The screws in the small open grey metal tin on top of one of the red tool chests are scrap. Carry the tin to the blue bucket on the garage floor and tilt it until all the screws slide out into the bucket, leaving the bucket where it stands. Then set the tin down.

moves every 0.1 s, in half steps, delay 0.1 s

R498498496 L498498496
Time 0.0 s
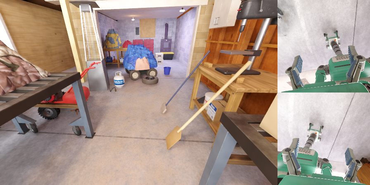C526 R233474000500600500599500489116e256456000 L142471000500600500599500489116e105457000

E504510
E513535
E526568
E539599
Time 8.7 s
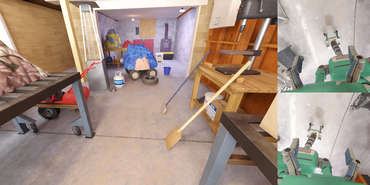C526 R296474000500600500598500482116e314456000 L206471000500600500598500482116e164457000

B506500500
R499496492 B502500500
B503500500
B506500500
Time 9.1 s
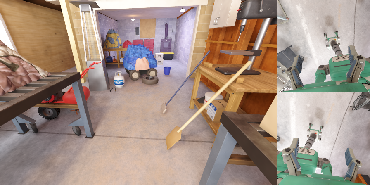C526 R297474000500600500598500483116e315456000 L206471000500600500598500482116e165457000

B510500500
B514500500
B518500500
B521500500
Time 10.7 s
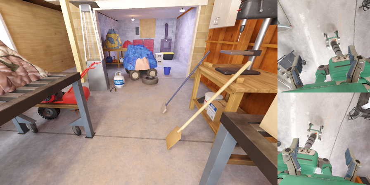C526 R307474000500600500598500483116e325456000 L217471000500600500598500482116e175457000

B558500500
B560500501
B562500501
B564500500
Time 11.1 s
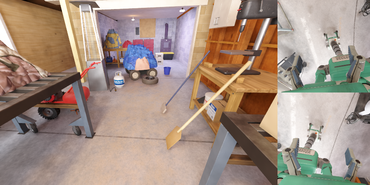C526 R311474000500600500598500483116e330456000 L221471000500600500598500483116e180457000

B566500500
B567500500
B570500500
B571500500
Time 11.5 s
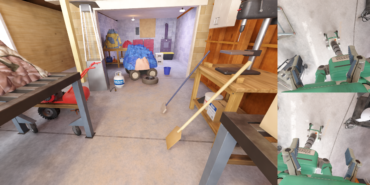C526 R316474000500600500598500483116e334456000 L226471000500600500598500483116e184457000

B571500500
B573500500
B574500500
B575500500
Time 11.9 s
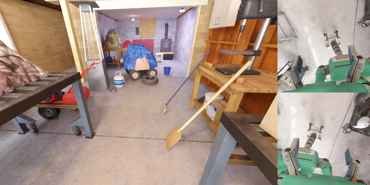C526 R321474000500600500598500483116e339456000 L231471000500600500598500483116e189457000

B576500500
B576500501
B576500501
B576500500
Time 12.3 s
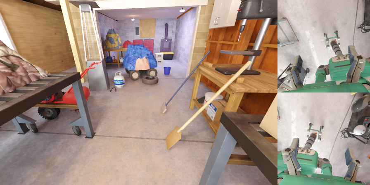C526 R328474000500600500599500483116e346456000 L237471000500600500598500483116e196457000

B577500500
B577500500
B577500500
B575500500
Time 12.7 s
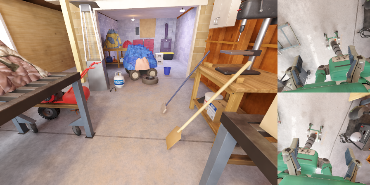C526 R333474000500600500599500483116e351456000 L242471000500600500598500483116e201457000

B575500500
B575500500
B574500500
B572500501
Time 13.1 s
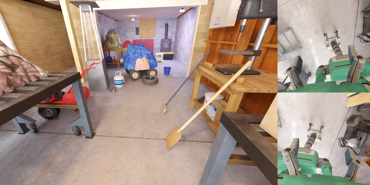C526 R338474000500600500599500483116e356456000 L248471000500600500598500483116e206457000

B571500501
B570500500
B569500500
B567500500
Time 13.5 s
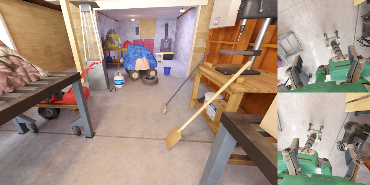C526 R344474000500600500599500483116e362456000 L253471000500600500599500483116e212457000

B565500500
B564500500
B562500500
B560500500
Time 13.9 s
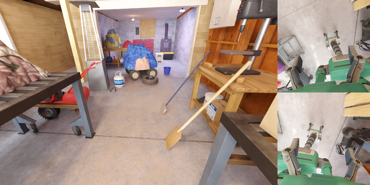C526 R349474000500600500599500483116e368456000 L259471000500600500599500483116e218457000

B557500500
B555500500
B552500500
B550500500
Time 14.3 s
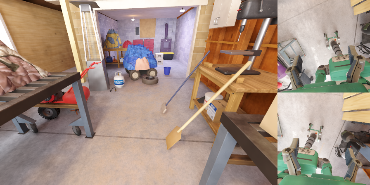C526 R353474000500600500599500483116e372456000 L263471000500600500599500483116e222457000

B548500500
B545500501
B542500501
B538500500
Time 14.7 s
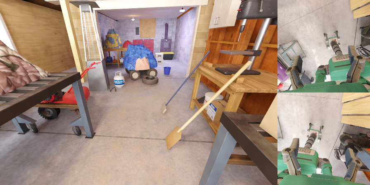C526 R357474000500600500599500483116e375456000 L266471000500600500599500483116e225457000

B535500500
B533500500
B530500500
B526500500
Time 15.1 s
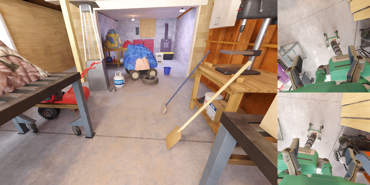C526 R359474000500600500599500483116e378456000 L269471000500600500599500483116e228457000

B523500500
B520500500
B516500500
B513500500
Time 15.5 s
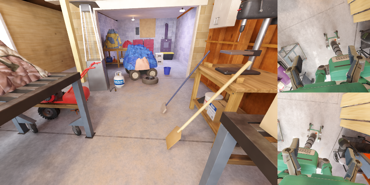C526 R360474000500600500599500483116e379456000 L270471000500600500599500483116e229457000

B510500500
B506500500
hold
B503500500
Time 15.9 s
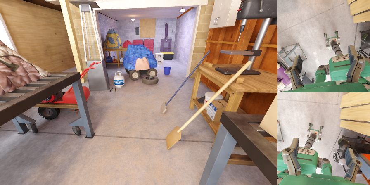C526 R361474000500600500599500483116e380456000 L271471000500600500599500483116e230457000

B507500500
B514500500
B520500501
B526500501
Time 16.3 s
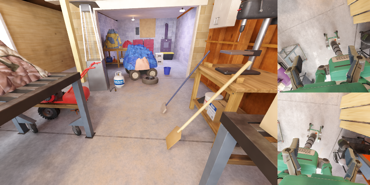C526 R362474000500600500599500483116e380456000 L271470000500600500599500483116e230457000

B532500501
B537500501
B542500501
B548500501
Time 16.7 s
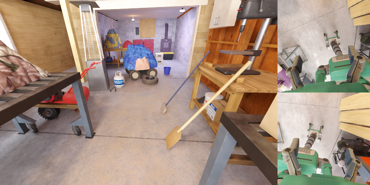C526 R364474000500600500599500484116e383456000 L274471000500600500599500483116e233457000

B553500501
B556500501
B560500502
B564500502
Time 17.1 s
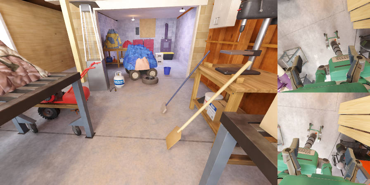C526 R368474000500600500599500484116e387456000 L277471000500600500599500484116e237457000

B566500502
B568500501
B570500502
B572500502
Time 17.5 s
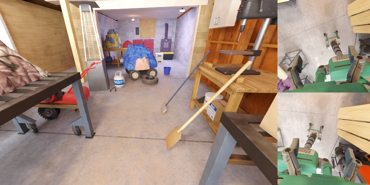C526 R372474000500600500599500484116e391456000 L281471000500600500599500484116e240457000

B574500502
B574500502
B574500502
B572500502
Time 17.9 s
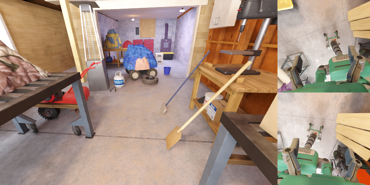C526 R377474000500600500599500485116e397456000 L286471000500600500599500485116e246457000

B571500502
B570500501
B568500501
B564500502
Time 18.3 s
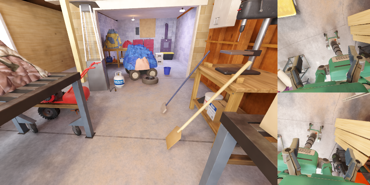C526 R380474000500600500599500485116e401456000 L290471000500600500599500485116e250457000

B561500502
B558500501
B554500501
B549501502
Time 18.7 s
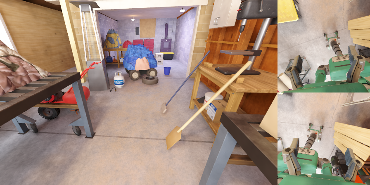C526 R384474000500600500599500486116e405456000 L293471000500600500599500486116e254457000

B544501502
B539500501
B534500500
B528500500
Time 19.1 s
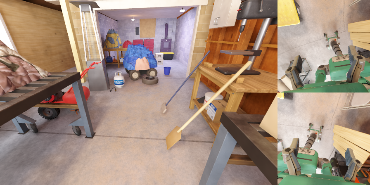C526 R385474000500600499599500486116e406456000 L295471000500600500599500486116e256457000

B522500501
B516500501
B510500500
hold
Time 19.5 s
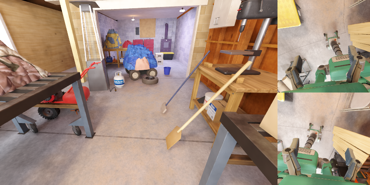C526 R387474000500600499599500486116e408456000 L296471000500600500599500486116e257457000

B503500500
B508500500
B515500501
B522500501
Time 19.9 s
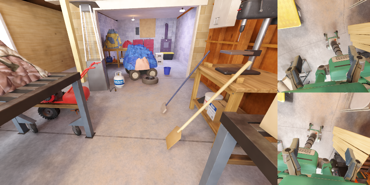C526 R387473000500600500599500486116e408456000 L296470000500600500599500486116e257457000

B528500500
B534500500
B539500501
B544500501
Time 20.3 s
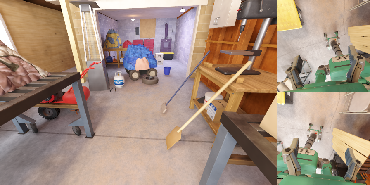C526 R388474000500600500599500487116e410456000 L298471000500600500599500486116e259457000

B549500501
B554500501
B558500502
B562500502
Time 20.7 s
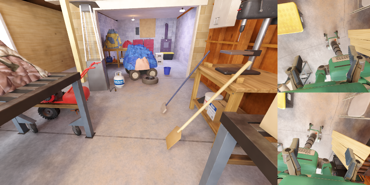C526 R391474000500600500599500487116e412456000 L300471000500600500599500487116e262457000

B564500501
B567500501
B570500501
B571500502
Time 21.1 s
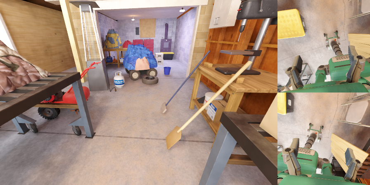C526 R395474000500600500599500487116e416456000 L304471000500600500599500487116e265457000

B572500502
B574500502
B574500501
B573500501
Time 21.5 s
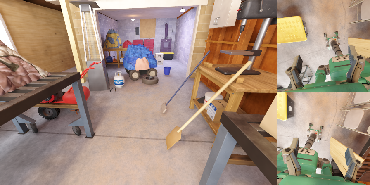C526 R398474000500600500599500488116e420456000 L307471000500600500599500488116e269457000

B572500501
B570500502
B568500502
B566500501
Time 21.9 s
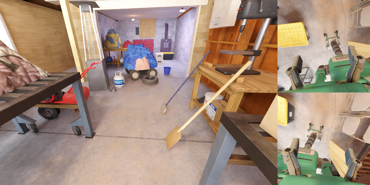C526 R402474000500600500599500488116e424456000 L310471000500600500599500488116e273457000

B562500501
B559501501
B555501501
B551500501
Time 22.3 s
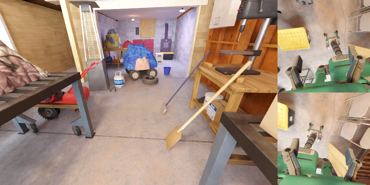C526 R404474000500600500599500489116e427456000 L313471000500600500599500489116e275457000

B546500501
B541500501
B535500501
B529500501
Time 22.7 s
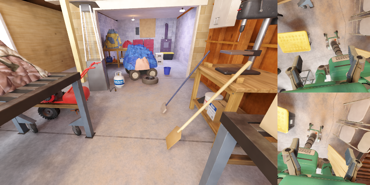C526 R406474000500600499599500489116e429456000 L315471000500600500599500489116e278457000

B524500501
B518500500
B511500500
hold
